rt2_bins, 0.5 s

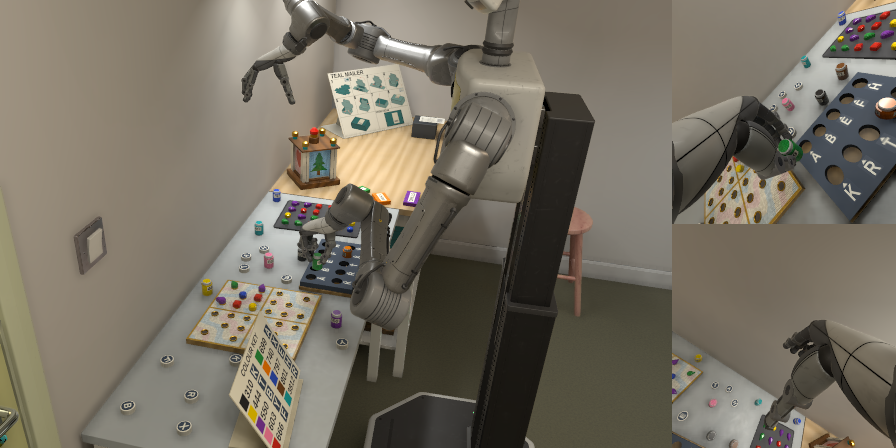R 616 -160 495, 0 0 -100, 100 0 0, 104, tips 9 -10 133, 25 112 135, 7 113 135, -11 113 131. L 442 -21 107, 0 1 -100, -94 35 1, 21, tips 16 -32 134, 26 -71 135, 7 -68 135, -11 -46 60. Base. Camera 159 1407 990, 14 -87 -47, -98 -19 4

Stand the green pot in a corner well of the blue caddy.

0 128 128 128 128 128 128 0 128 128 128 128 128 128 128 128 128 128 128 128 143 117 123 128 128 128 240 127 129 128 128 128 128 128 128 128 128 128 128 128 128 128
